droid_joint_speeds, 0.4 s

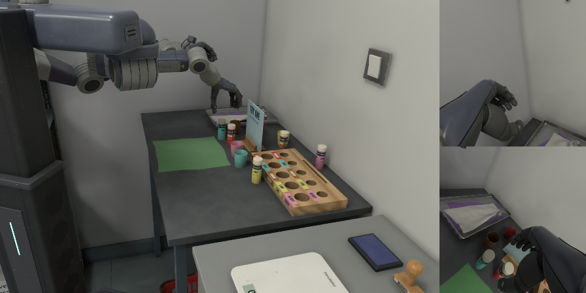R joints -43 81 92 106 -57 -54 -31, 532 -329 1010, 12 -2 -99, 77 -63 10, 70, tips 15 4 124, 21 89 126, 4 89 125, -12 90 122, -28 91 108. L joints -23 71 -35 36 4 -28 61, 741 -221 1128, 43 -59 -68, -85 -1 -52, 28, tips 15 -25 124, 21 -69 125, 4 -68 125, -13 -69 122, -28 -71 109. Torso joints 623. Base. Camera -678 -627 1451, 87 22 -44, 26 -96 3

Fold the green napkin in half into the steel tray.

[0.00, 0.00, 0.00, -0.06, -0.05, 0.03, 0.06, 0.27, 0.000, 0.000, 0.000, 0.000, 0.000, 0.000, 0.000, 0.000, 0.000, 0.000, 0.000, 0.000, 0.000, 0.000, 0.000, 0.00, 0.02, 0.00, -0.08, 0.06, 0.06, -0.04, 0.70, 0.000, 0.000, 0.000, 0.000, 0.000, 0.000, 0.000, 0.000, 0.000, 0.000, 0.000, 0.000, 0.000, 0.000, 0.000, 0.000, -0.193, -0.116, 0.000]
